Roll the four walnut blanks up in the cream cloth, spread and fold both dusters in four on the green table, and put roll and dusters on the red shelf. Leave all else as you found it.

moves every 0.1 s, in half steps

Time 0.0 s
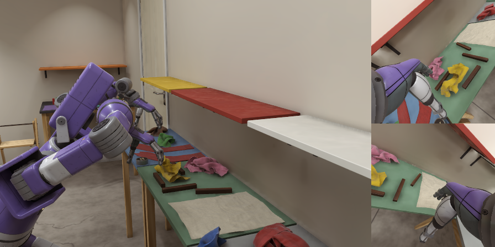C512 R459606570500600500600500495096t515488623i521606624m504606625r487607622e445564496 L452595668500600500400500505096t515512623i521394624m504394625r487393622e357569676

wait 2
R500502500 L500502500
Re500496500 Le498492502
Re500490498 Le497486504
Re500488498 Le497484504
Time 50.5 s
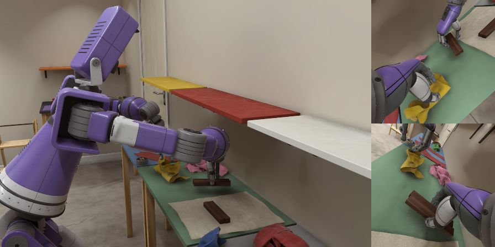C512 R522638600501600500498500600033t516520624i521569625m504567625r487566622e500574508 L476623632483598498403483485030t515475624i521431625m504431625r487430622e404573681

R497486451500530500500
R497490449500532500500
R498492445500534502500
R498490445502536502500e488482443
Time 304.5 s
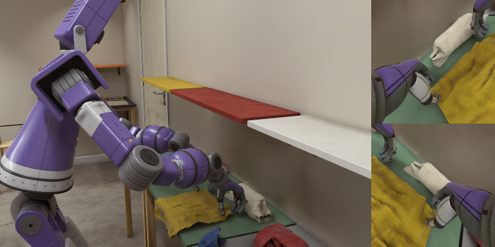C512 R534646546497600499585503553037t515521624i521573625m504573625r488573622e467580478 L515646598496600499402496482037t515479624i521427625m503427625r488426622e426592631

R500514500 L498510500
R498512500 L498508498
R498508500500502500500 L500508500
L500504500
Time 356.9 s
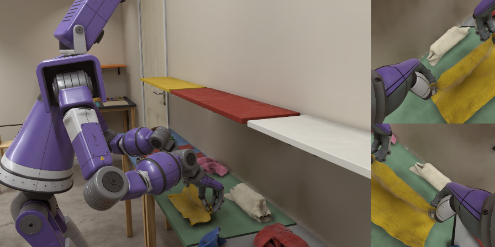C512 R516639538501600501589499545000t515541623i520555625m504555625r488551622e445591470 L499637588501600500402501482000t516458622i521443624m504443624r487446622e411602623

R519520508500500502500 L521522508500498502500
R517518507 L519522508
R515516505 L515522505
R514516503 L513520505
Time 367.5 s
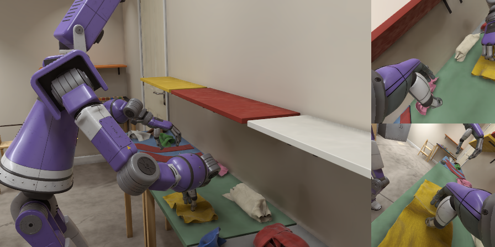C512 R500647563496600508464491593040t515520624i521574626m504575625r487575622e464588486 L479608630525597508403524504055t515488624i521418625m504418625r487418621e378579664

R497506504502500500500t500492500
hold
Rt500495500
hold
Rt500496501
Rt500497501
R500508498496500499500
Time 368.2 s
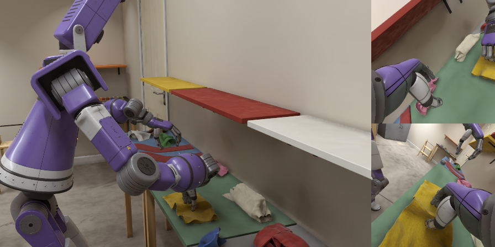C512 R499647564496600508464491593042t515517624i521574626m504575625r487575622e464588486 L479608630525597508403524504055t515488624i521418625m504418625r487418621e378579664

R500508498493500497500
R500510500491500496500t500497501
R500510500491500496500
hold
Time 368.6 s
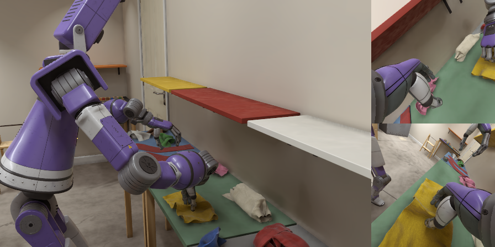C512 R499647564499600502464498593041t515518625i521574626m504575625r487575622e465587487 L479608631525597508403524504055t515488624i521418625m504418625r487418621e378579664

R500508498498500500500
Rt499497500
Rt499498500
R501506496t499502500i500496500m500497500r500497500
Rt500505500i500494500m500495500r500495500
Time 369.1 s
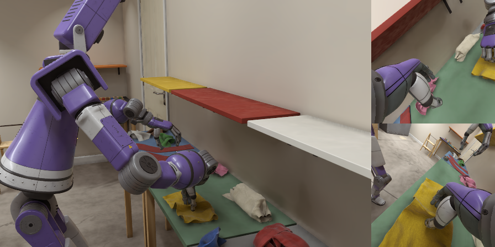C512 R499647564499600501464499593040t515518624i521574626m504574625r487574622e465587487 L479608630525597508403524504055t515488624i521418625m504418625r487418621e378579664

R501506494i500494500m500495500r500495500
R501506492t500505500i500495500m500495500r500495500
R501506492t500505500m500496500r500496500
R503506493502500502500t500505500
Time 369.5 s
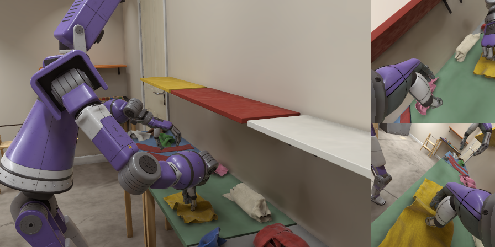C512 R500647562499600501464499593029t515523624i521567626m504568625r487568622e465587487 L479608630525597508403524504055t515488624i521418625m504418625r487418621e378579664

R504506491504500503500t500502500i500497500m500499500r500497500
R504506491t500506499i500494499m500498500r500493500
R501506492t501510498i500491498m500496499r500493500
R501506494502498500500
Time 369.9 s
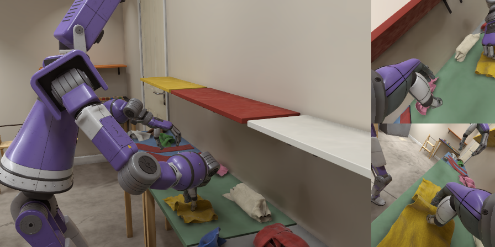C512 R501648561498600502464497593018t515530623i521562625m504565625r487561622e465587486 L479608630525597508403524504055t515488624i521418625m504418625r487418621e378579664

R501506496t500504499i500497499r500497500
R501504496t500499500r500498500
Rt499497501i500501501m500499500r500498500
Rt499496502i500501501
Rt499495502
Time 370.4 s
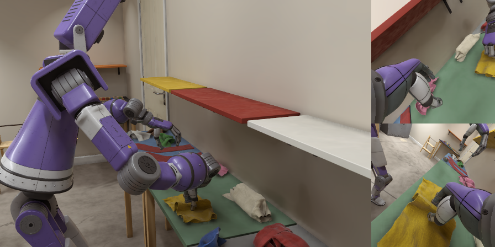C512 R501648560498600503463496593012t516534623i521559625m504563625r487558622e465587486 L479608631525597508403524504055t515488624i521418625m504418625r487418621e378579664

Rt500498501i500499500m500499500r500498500
Rt500503499i500496499m500497500
Rt500506498i500495498
Ri500495499m500497500
R500504500t500505499r500499500
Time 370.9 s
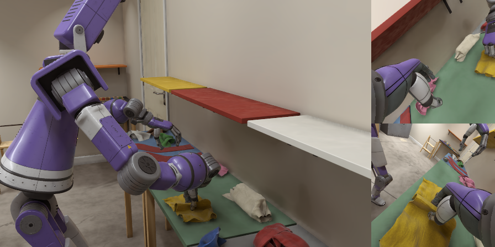C512 R501648560498600503463496593005t515537622i521556624m504560624r488556622e465587485 L479608630525597508403524504055t515488624i521418625m504418625r487418621e378579664

Rm500498500
Rt501504499i499497499r500498500
Rt501504499m500498499
Ri500496499r500498500
hold
Rt500504499m500499500
hold
Rt500505499m500499500
R500502498r500499500
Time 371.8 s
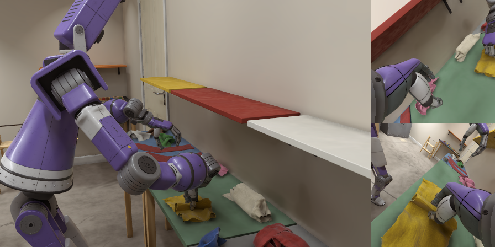C512 R501648560498600504463496593002t516538622i521554624m504557624r487553622e465587486 L479608630525597508403524504055t515488624i521418625m504418625r487418621e378579664

R500494498i499496499m500498500e505492493
R500482498t500505499
R500464498
R498454500500502500500t501506498i500495498r500499500
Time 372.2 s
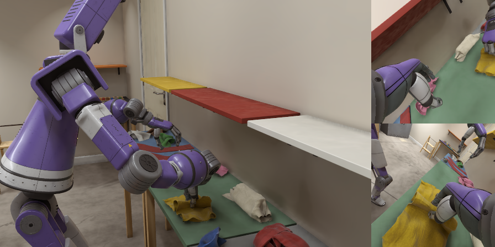C512 R501645560498600503463496593001t515539623i521554625m504556624r487552622e466585484 L479608630525597508403524504055t515488624i521418625m504418625r487418621e378579664

R498450498m500498499
R499450496500502500500i500494498r500499500
R499448496502502500500
R497450495500504502500
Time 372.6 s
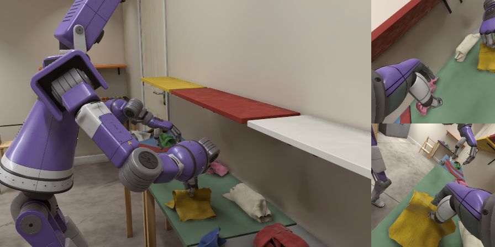C512 R500633559499600503465496593001t516539623i521554625m504556624r487551622e467582480 L479608631525597508403524504055t515488624i521418625m504418625r487418621e378579664

R497452495500506502500
R497454493500508500500
R497458493502512500500
R498460491500514500500
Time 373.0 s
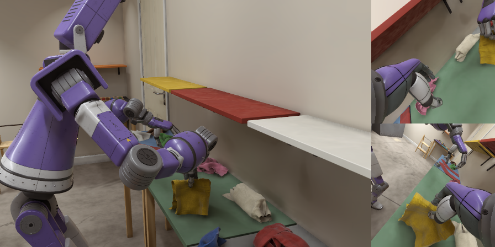C512 R500624558499600504469496595001t516538623i521554625m504556624r487551622e467579476 L479608631525597508403524504055t515488624i521418625m504418625r487418621e378579664

R498466489500518500500
R498468487502522500500
R499472486502528502500
R499474486500530500500
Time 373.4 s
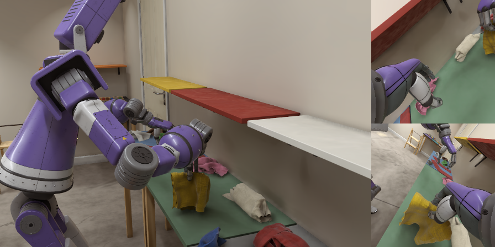C512 R499616556499600504487495599001t516538623i521554625m504556624r487551622e465576470 L479608630525597508403524504055t515488624i521418625m504418625r487418621e378579664

R499476486502530500500
R499478486502530500500
R501482484500530500500
R501484484500532500500
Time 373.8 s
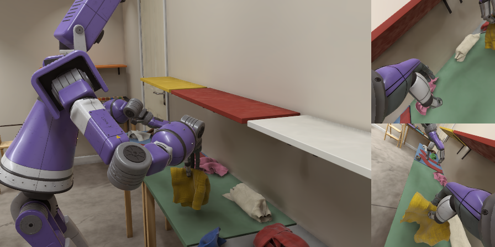C512 R499612552500600505509495599001t516538623i521554625m504556624r487551622e461574464 L479608630525597508403524504055t515488624i521418625m504418625r487418621e378579664

R499488484502532500500
R501490484502532498500
R501494482500530498500
R501498482500530500500
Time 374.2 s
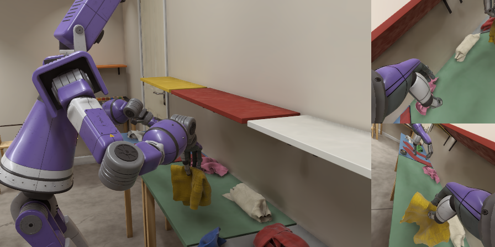C512 R499609549502600506532494595001t516538623i521554625m504556624r487551622e457572459 L479608630525597508403524504055t515488624i521418625m504418625r487418621e378579664

R501500484500530500500m500498500
R501500484500532498500
R501500484500532498500
R503500482500530498500t501507498r500499500
